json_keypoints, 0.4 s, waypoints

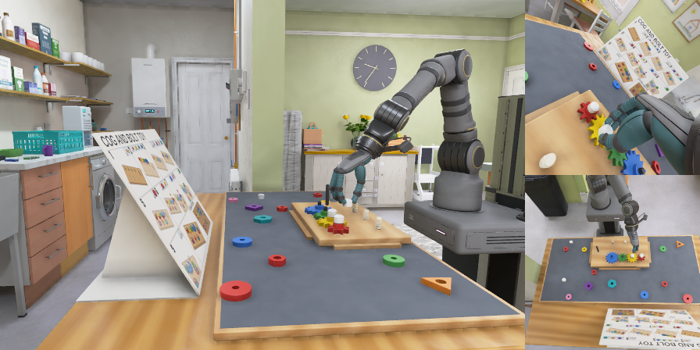R 481 223 96, 0 0 -100, 99 13 0, 15, tips 13 25 104, 17 52 105, 4 53 105. Base. Camera 753 986 265, -10 -98 -14, -100 10 1
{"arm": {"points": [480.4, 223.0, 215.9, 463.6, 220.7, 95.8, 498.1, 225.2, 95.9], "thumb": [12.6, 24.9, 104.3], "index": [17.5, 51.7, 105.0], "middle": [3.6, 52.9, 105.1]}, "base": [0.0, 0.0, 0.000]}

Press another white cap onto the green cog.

{"arm": {"points": [512.4, 159.1, 210.2, 502.6, 159.1, 90.2, 522.6, 159.1, 90.2], "thumb": [12.8, 32.8, 102.4], "index": [17.1, 46.8, 103.5], "middle": [3.8, 49.8, 103.9]}}
